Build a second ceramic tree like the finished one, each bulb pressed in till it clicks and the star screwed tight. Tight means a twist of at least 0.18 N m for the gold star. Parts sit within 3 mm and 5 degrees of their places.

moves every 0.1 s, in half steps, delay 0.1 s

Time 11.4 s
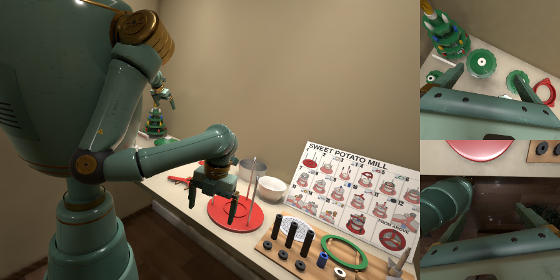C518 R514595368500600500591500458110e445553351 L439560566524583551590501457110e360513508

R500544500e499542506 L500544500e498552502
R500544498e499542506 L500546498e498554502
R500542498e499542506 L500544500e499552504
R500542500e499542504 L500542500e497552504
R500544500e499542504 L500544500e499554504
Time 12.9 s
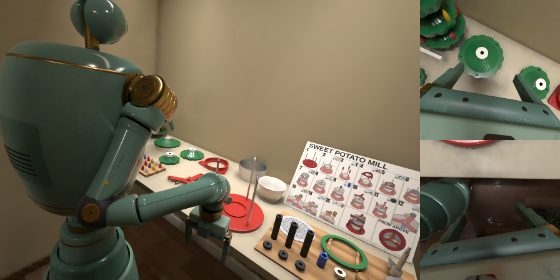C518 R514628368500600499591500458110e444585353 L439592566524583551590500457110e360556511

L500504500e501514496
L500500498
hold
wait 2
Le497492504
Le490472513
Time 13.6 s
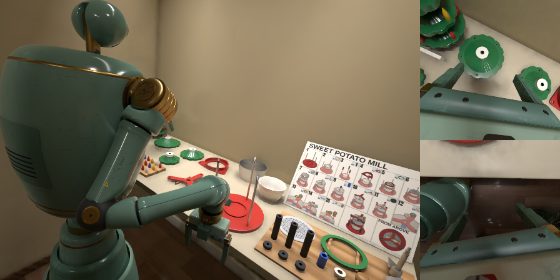C518 R514629368500600500591500458110e444587353 L439593566524582551590500457110e360559511

L500500500e487454522
Le487446524
Le489446522
R500500500 Le492444519
Le496444517
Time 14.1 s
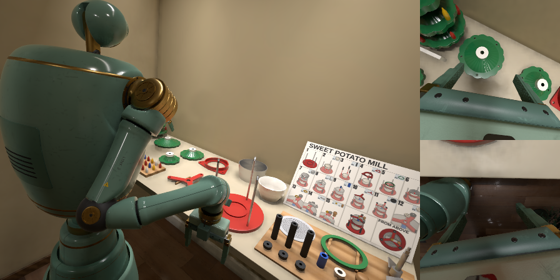C518 R514629368500600500591500458110e444587353 L439593566524582552590501457110e357548516

Le500454512
hold
hold
hold
L501504508500494500500
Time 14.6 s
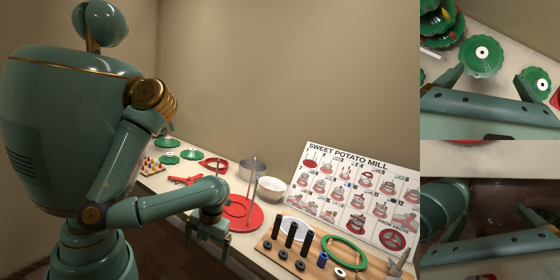C518 R514629368500600500591500458110e444587353 L439593566524582551591500457110e357540519

L503510520502486498493
L504514528504478497500
L502516532506472497481
L502516532506468499500
L500516532506466499484
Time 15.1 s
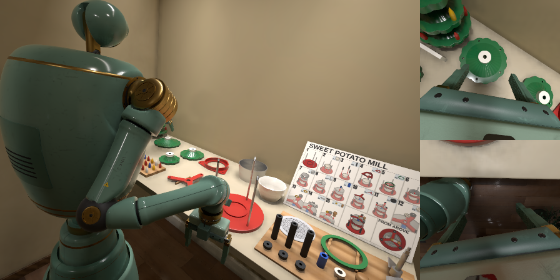C518 R514629368500600500591500458110e444587353 L439596572517581556596500471086e362542518

L500516532506466499500
L500518532506468499500
L502516530506470499500
L502514528506474499500
L501510522506480499500
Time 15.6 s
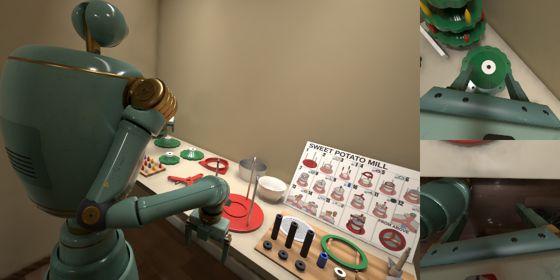C518 R514629368500600500591500458110e444587353 L439601580500578562600500501070e376544515

L500508516504486499497
L499504508
L500500502500498502500
L500500500
L500500500500500500500
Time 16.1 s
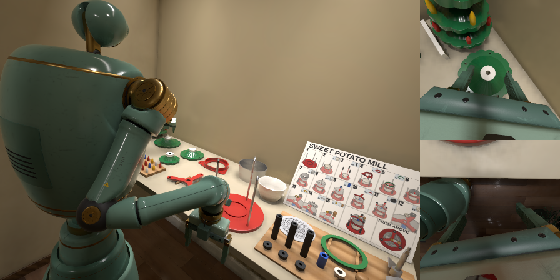C518 R514629368500600500591500458110e444587353 L440603584493577564599500512067e383545512

L500500500
hold
hold
L501516504
L499536510
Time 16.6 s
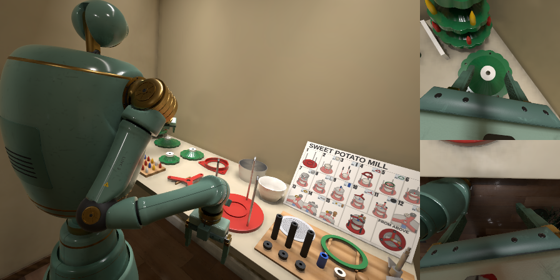C518 R514629368500600500591500458110e444587353 L440603584493577564599500512067e384545512

L498550512
L498550512
L497542510
L499532508
L501516504
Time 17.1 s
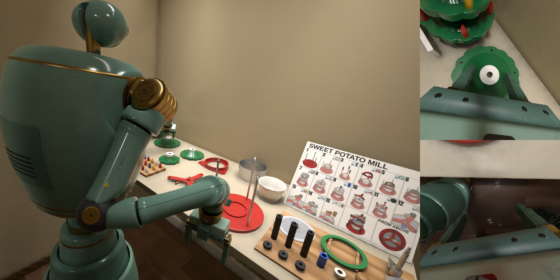C518 R514629368500600500591500458110e444587353 L439615587493577564599500512067e391550507

L500506500
hold
L500500500500500500460
L500498500500500500460
L500498500500500500460
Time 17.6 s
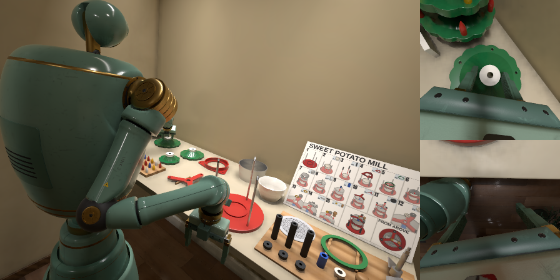C518 R514629368500600500591500458110e444587353 L439616588493577564599500512043e394550505

L498500500500500500490
L500498500500500500490
L500498500500500500490
hold
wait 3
L513488488
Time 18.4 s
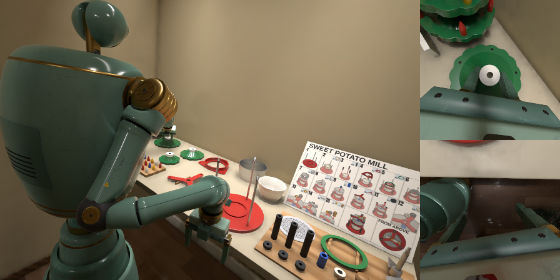C518 R514629368500600500591500458110e444587353 L439616588492577564599500512043e395550505

L525474478
L525452476e480478519
L515436478502502498500e460472532
L499416476500504500500e441466540
L486402472500504500500e433462539
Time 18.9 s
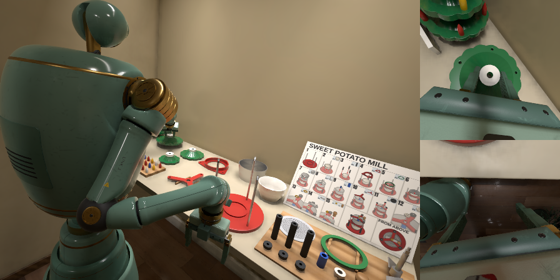C518 R514629368500600500591500458110e444587353 L444608583493577564599500511043e390547509

L478394469500504500500e428460536
L469394466500504500500e429458530
L463402463500506500500e431460525
L458404457500506500500e432460519
L453412452500504500500e435460515
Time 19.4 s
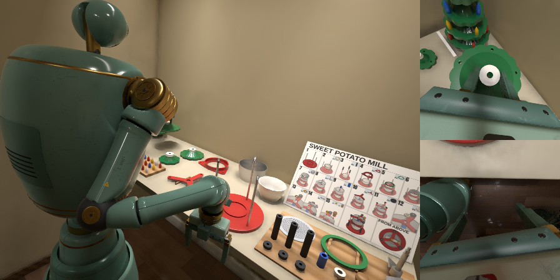C518 R514629368500600500591500458110e444587353 L438582574497577564600499506043e371537518

L449412448500504500500
L444422443500504502500
L441426437500504502500
L439436434500504500500
L436444430498506500500
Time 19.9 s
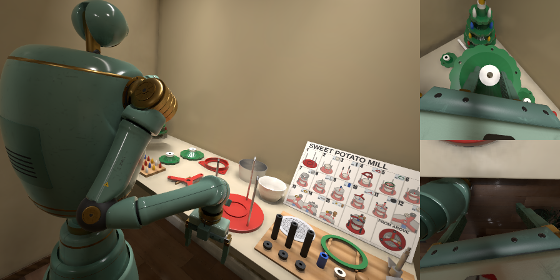C518 R514629368500600500591500458110e444587353 L424561560500577564600500501043e354526520

L430456427498506500500
L427468425500506500500
L430486429500506502500
L437502438498506502500
L456516457
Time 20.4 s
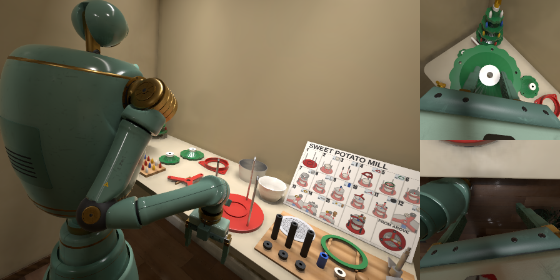C518 R514629368500600500591500458110e444587353 L407551541504577564600499495043e334518517

L475524477500502500500
L491516491
hold
L500498498
hold
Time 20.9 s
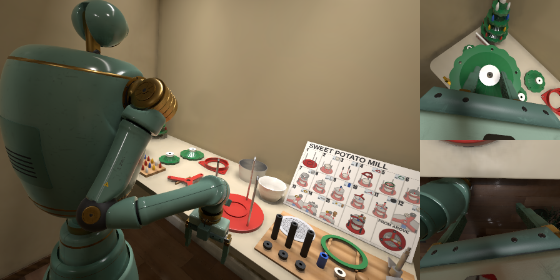C518 R514629368500600500591500458110e444587353 L400555535505577564600499493043e328519515

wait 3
L500508498
L500518498502500500500
L500524498
L500522498
L500520498
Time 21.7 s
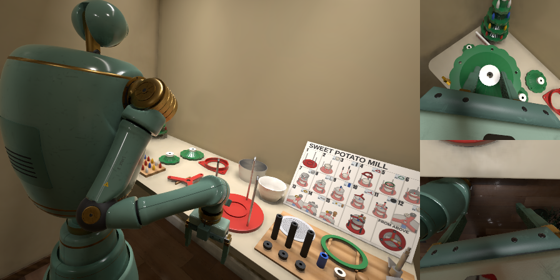C518 R514629368500600500591500458110e444587353 L400559535505576564600500493043e328521515

L500518500
L500510500
hold
L500498498
hold
L500502498
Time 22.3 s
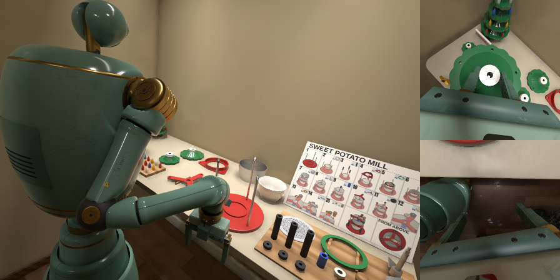C518 R514629368500600500591500458110e444587353 L401563535505577564600500493043e328524515

L500520500
L500542500
L500566498
L500582500
L500590500
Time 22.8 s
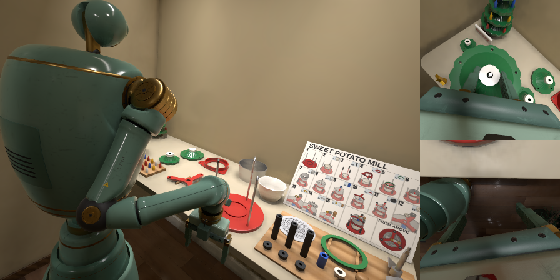C518 R514629368500600500591500458110e444587353 L401574535505576564600500493043e328529514

L498590498
L498590498
L500588500
L500576498
L500562498
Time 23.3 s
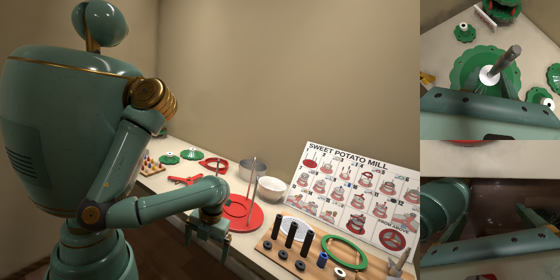C518 R514629368500600500591500458110e444587353 L400598535505576565600500493043e328543512

L500544498
L500530500500500500519
L500514500
hold
hold
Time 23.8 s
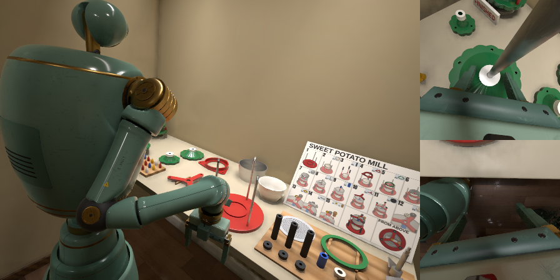C518 R514629368500600500591500458110e444587353 L400607535505576565600500493062e329549510

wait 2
L498482486
L497464474e499484504
L497450464498500500500
L499448460494502501500
L508458457486502502500
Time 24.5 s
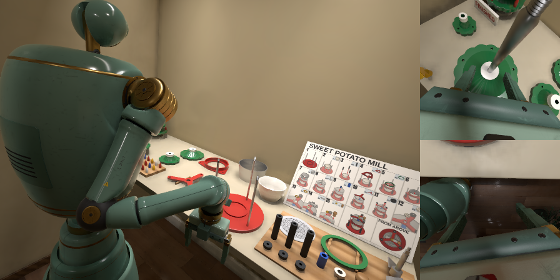C518 R514629368500600500591500458110e444587353 L400601530505576564600500493062e329546511

L520474455476504503490
L536500455468504504500
L548520455464506505486
L557534456462506505500
L561542458460506505487
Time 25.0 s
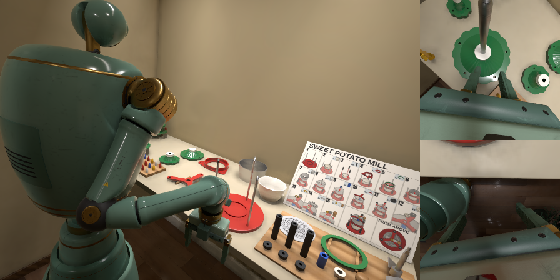C518 R514629368500600500591500458110e444587353 L407597519505589546599500489039e336544514

L563548459460506505500
L563548459462506503500
L561544460464506503500
L557540462468506504500
L548530467476504503500
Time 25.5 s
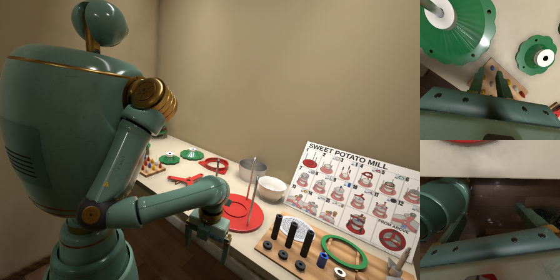C518 R514629368500600500591500458110e444587353 L423609508502599513599500484026e352550515

L533520475484502502500
L516508486492502501500
L505502495
hold
hold
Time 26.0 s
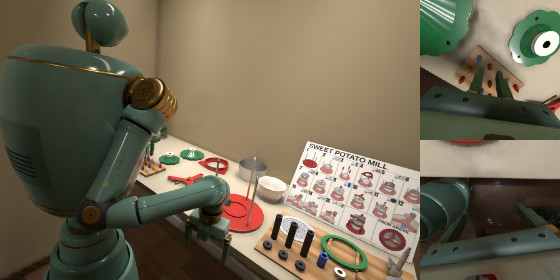C518 R514629368500600500591500458110e444587353 L431614503500600500598500481026e361553514

hold
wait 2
L498520500
L498538500
L498538498
L500526498
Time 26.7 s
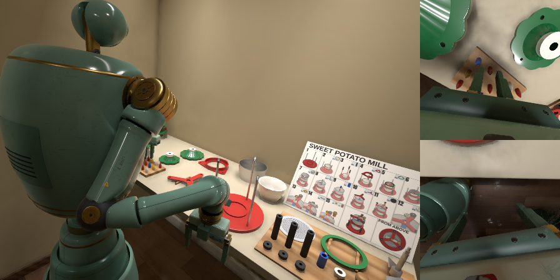C518 R514629368500600500591500458110e444587353 L431619503500600500598500481026e360556513

L500514498
hold
hold
L500500500500500500473
hold
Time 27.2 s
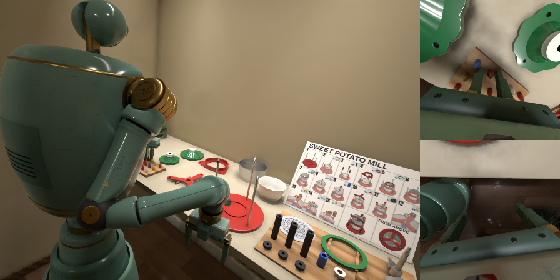C518 R514629368500600500591500458110e444587353 L431622503500600500598500481026e360558512

hold
L500498500
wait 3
L500480500
L499460504
L499448520500496500500
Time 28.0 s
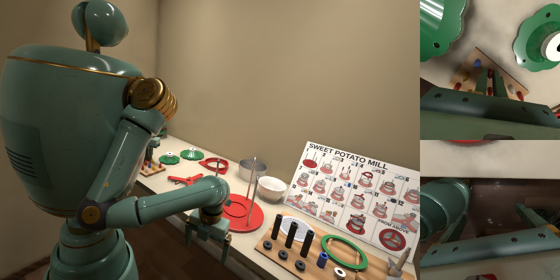C518 R514629368500600500591500458110e444587353 L431620503500600500598500481013e360557512

L498450543500492500500
L495460571498490500500
L490470592498488500500
L483480601500486500500
L475488602502484500500
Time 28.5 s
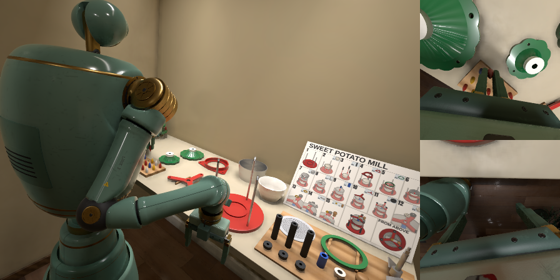C518 R514629368500600500591500458110e444587353 L430609517500600499599500488013e358549516

L465492600502480500500
L454496595502478500500
L439498585502474500500e464500499
L425498573500474500500
L417498556500474500500
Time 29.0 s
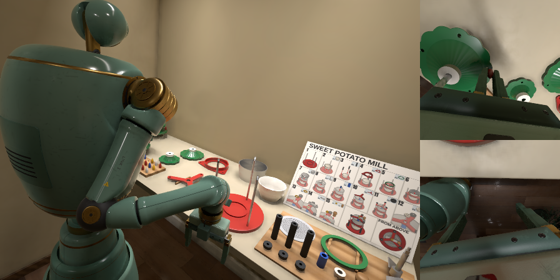C518 R514629368500600500591500458110e444587353 L419607542501600499600499507013e352546517

L421494541500478500500
L441494528500484500500
L462494519500490500500
R500500500 L481496511
hold
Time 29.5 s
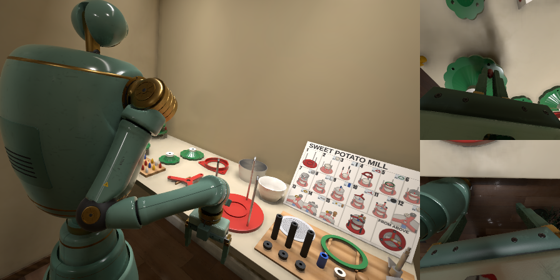C518 R514629368500600500591500458110e444587353 L402606552501600499597499524013e341544515

hold
hold
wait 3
L500508500
L502516500
L502518500
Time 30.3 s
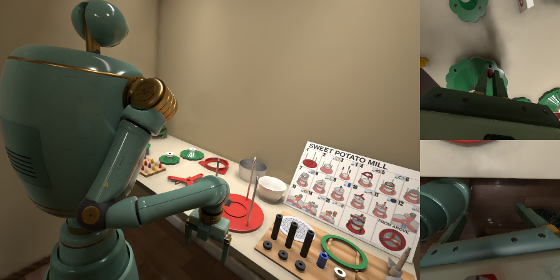C518 R514629368500600500591500458110e444587353 L401606553501600499597499524013e340545515

L500514498
L498514498
L498514500
L500508500
hold
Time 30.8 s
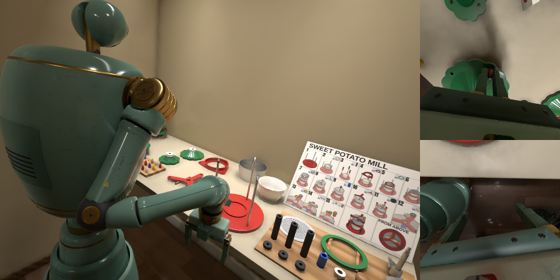C518 R514629368500600500591500458110e444587353 L401610553501600499597499524013e341547515

L500502500
hold
L500504500
L500512500
L500520500
L498518500
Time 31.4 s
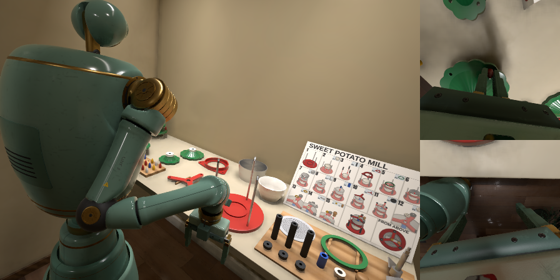C518 R514629368500600500591500458110e444587353 L402612553501600499597499524013e341547515

hold
hold
L498502502
L498496502502500502514
L500494502502500502508
hold
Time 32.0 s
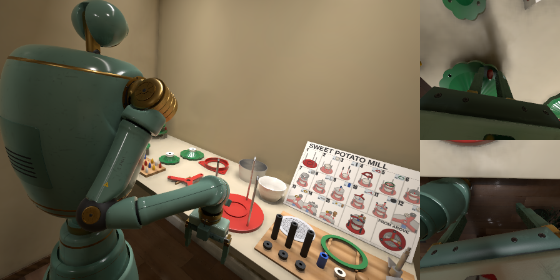C518 R514629368500600500591500458110e444587353 L401612553501600499597500524024e341548515

hold
hold
hold
L498480500
L500458500
L510438499500502500500
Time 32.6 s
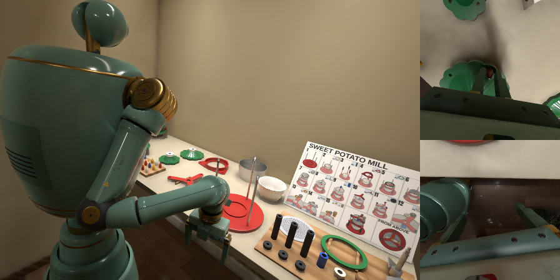C518 R514629368500600500591500458110e444587353 L401611553500600500597500524021e341547515

L521430493500506500500
L544432484500510500500
L565442473498514500500
L575462456498516500500
L569484440500516500503
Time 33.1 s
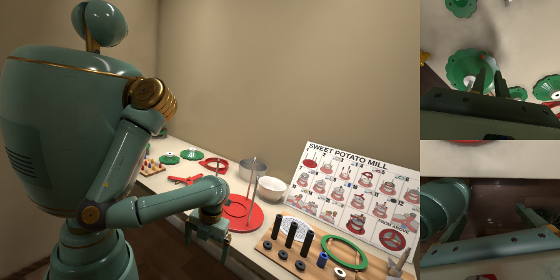C518 R514629368500600500591500458110e444587353 L410594550501600499598499518021e346539518

L552506424500516500500
L535522413500516500500
L516536405500516500500
L499542405500514500500
L486546407498514500500
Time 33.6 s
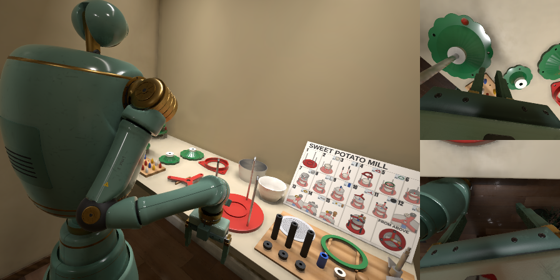C518 R514629368500600500591500458110e444587353 L423596530500600500600500503024e352540518

L478546410498512498500e474536487
L470544411500512498500e472540484
L468542411500512500500
L469536415498512500500
L472530425498510500500
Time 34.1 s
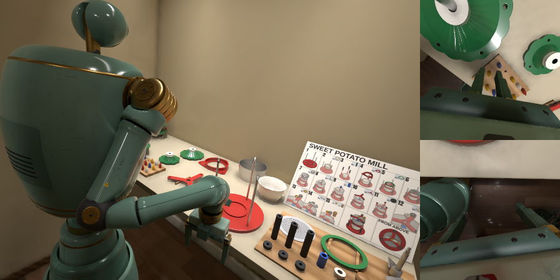C518 R514629368500600500591500458110e444587353 L416608506501600500600499491024e345549515

L480522444
L489512461500504502500
L495504478
L497500492500502500500
hold
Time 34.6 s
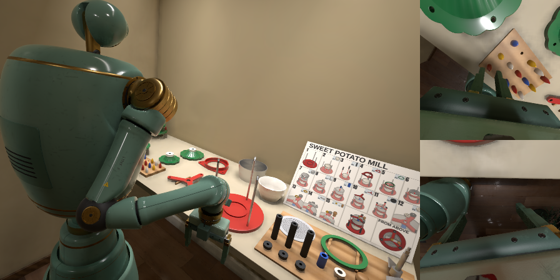C518 R514629368500600500591500458110e444587353 L412613492500600500599500486024e344553513

L500500500
hold
hold
hold
L500522500
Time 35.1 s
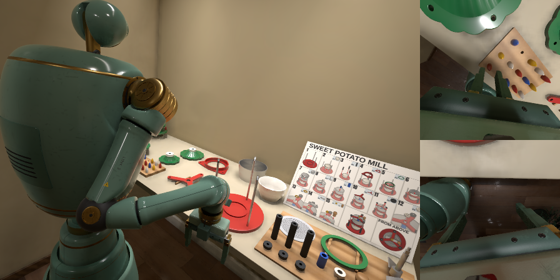C518 R514629368500600500591500458110e444587353 L412614492500600500599500485024e343553513

L500542500
L498540498
L500526500
L500514500
hold
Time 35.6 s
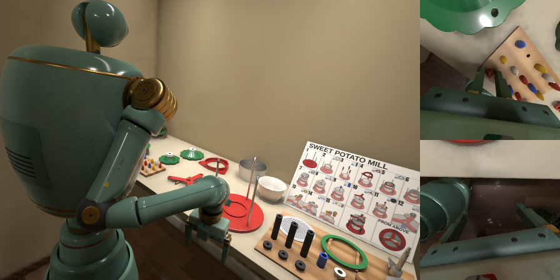C518 R514629368500600500591500458110e444587353 L412621492500600500599500485024e343558511

hold
L500498500500500500476
hold
hold
hold
hold
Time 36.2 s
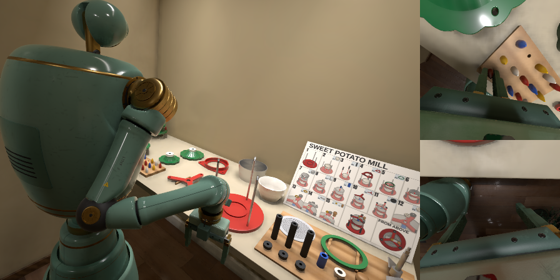C518 R514629368500600500591500458110e444587353 L412622492500600500599500485013e343558511

hold
L500480500
L500460502
L500450514500498500500
L500452528
L499460557498494500500
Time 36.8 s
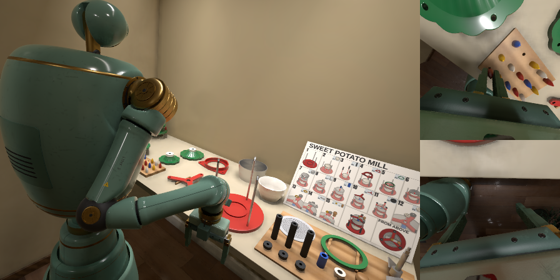C518 R514629368500600500591500458110e444587353 L412615493500600500599500486013e343554513

L498470579500492500500
L499478583500494500500
L500482575500496500500e494490501
L500486559500496500500
L499488538
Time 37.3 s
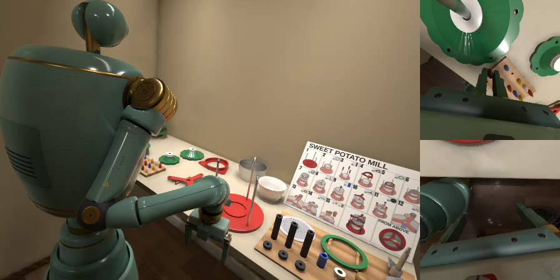C518 R514629368500600500591500458110e444587353 L412607511500600499600500490013e340547514

L499492520
hold
L500500500
hold
hold
hold
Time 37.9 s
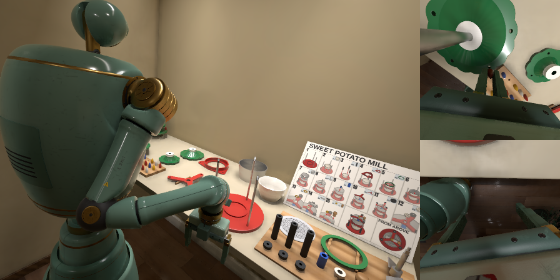C518 R514629368500600500591500458110e444587353 L412606517500600499600499492013e340546515

hold
L499510496
L497518494
L497518496
L500514498
L500514500
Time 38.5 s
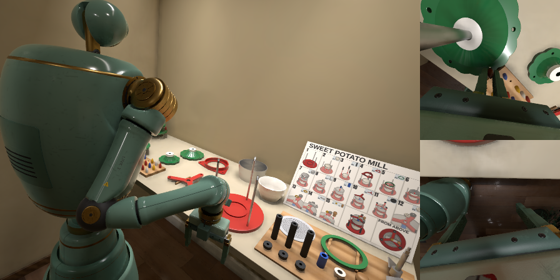C518 R514629368500600500591500458110e444587353 L411609516500600499600500491013e340548514

L500514500
hold
L500504498
hold
hold
L500512498
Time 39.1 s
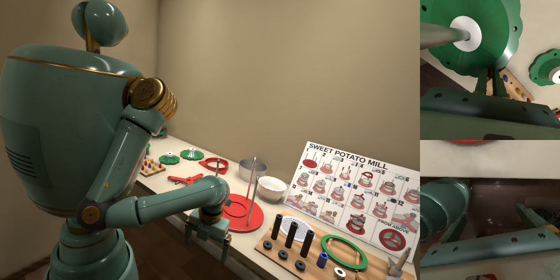C518 R514629368500600500591500458110e444587353 L411611516500600499600500492013e340549514

L500522498
L499520496
hold
hold
L501502496
L501496496498500500514
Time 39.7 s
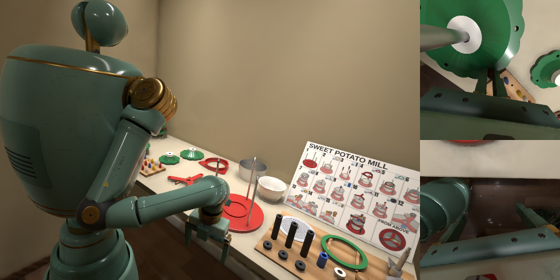C518 R514629368500600500591500458110e444587353 L411613517500600500600500492013e340550513

L501494496498500500508
hold
hold
hold
hold
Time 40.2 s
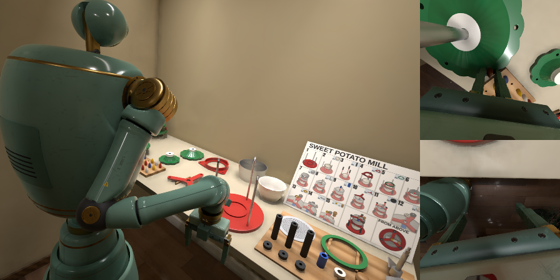C518 R514629368500600500591500458110e444587353 L412612516500600499600500491021e340550513

L500478500
L500458498
L501450496500510500500
L505458491500522500500
L512470486500532500500
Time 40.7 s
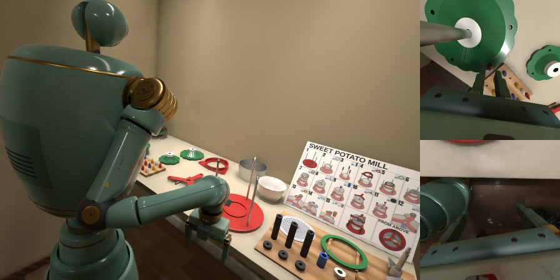C518 R514629368500600500591500458110e444587353 L412604516500600499599500487021e340546515

L517484478500536500500
L519498473500538500500
L520506471500538500503
L522512469500538500500
L524516469500538500500
